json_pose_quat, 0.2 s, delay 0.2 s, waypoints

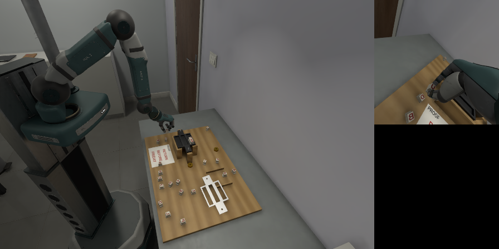R 375 308 98, -3 4 -100, 79 62 0, 6, tips 15 30 124, 16 59 126, 7 44 72. Base. Camera 667 -475 773, -17 77 -61, 98 22 1
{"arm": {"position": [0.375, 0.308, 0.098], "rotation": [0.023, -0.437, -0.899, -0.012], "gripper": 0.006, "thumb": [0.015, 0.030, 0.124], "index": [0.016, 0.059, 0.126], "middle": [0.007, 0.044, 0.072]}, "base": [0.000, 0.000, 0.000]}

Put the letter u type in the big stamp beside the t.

{"arm": {"position": [0.480, 0.283, 0.138], "rotation": [0.022, -0.484, -0.875, -0.013], "gripper": 0.000, "thumb": [0.016, 0.033, 0.124], "index": [0.016, 0.056, 0.125], "middle": [0.006, 0.044, 0.072]}, "base": [0.000, 0.000, 0.001]}
